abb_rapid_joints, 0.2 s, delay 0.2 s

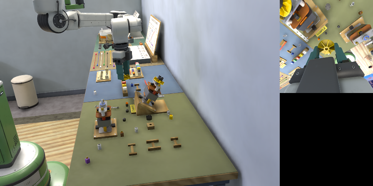R joints -40 83 92 126 -83 -93 -57, 632 -122 200, 0 0 -100, -49 -87 0, 53. Torso joints 439. Base. Camera 606 -1280 608, 8 91 -40, 99 -11 -6
MoveAbsJ [-40.0,82.8,91.5,126.2,-83.0,-93.1,-56.6], vmax, fine, tool0;
g_MoveTo 52.9;
Set_torso [438.7];
Set_base [0.0,0.0,0.0];

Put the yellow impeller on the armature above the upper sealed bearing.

MoveAbsJ [-22.2,82.3,88.6,128.0,-84.5,-96.1,-80.1], vmax, fine, tool0;
g_MoveTo 48.3;
Set_base [0.0,0.2,0.0];
